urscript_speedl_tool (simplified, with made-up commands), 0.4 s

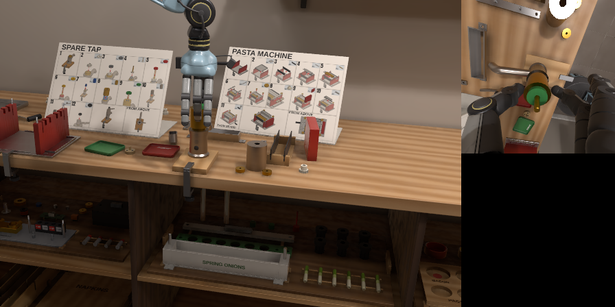R -78 443 1519, 1 100 0, -2 0 -100, 53, tips 0 -39 176, 30 102 173, 0 37 178, -30 98 174. Camera 600, 1 35 94, 100 -3 0

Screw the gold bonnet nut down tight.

speedl(in_tool([0.003, -0.001, 0.001, -0.02, 0.00, -1.75]), a=5)
rq_move(160)
set_thumb([0.000, 0.002, 0.000])
set_index([0.000, 0.030, -0.024])
set_middle([0.000, -0.003, 0.000])
set_ring([0.000, 0.039, -0.025])
